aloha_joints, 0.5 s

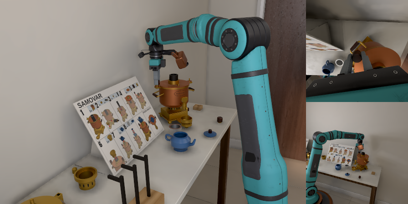R joints 21 10 87 0 82 132, 720 -247 221, 0 0 -100, 46 -89 0, 27. Camera -110 721 564, 63 -70 -33, -76 -65 -4
[0.360, 0.180, 1.525, 0.002, 1.433, 2.309, 0.24]

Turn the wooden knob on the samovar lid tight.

[0.359, 0.182, 1.523, 0.002, 1.434, 2.687, 0.38]
